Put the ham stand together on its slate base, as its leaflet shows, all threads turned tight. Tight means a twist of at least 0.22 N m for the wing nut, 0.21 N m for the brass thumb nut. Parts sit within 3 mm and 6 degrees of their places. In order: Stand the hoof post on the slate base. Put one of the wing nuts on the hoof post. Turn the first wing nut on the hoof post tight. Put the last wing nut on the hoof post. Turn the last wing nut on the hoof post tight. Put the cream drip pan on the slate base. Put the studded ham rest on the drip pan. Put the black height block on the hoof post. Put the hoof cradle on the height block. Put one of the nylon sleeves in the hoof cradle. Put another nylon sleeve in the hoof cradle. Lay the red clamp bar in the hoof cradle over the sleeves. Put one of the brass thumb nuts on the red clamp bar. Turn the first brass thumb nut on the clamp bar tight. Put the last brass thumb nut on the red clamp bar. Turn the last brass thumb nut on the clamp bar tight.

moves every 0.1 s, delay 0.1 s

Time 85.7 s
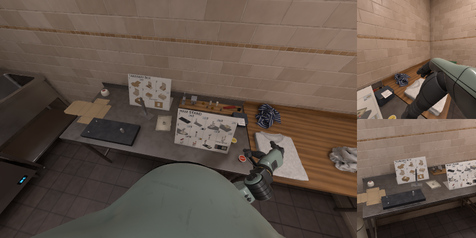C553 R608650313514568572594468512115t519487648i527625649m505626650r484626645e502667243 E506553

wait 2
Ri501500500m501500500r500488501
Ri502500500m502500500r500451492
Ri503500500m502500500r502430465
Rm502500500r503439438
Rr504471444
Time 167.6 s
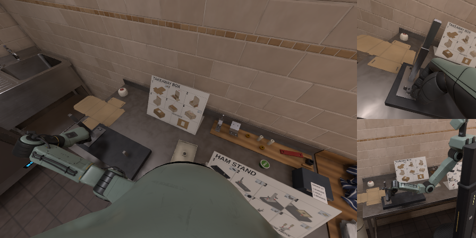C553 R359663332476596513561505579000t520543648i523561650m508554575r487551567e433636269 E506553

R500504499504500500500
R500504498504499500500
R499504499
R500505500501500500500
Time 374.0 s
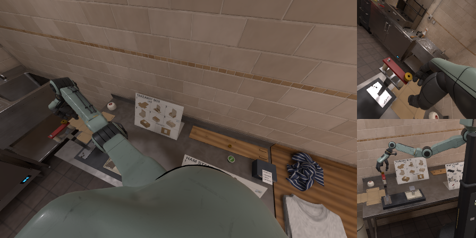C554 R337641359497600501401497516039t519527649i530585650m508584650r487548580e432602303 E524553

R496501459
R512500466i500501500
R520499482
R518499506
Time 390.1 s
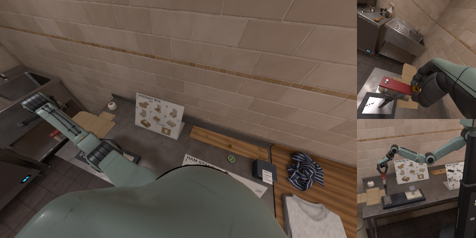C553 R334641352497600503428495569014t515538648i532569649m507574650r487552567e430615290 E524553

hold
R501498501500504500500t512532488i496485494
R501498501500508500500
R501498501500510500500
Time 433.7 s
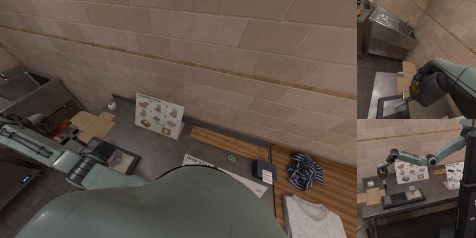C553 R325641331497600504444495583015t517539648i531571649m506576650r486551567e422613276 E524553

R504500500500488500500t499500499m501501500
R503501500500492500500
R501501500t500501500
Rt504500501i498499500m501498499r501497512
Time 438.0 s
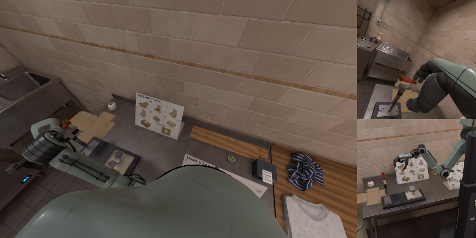C553 R359623315464591521439460569060t520517648i531596650m508596650r486548579e453649264 E524553

hold
hold
hold
hold
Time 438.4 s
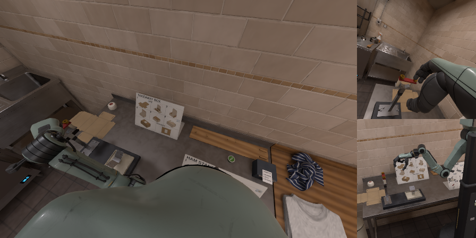C553 R359623315464591521439460569060t520517648i531596650m508596650r486548579e453649264 E524553

hold
hold
hold
hold
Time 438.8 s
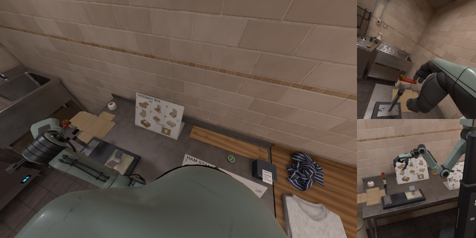C553 R359623315464591521439460569060t520517648i531596650m508596650r486548579e453649264 E524553

done
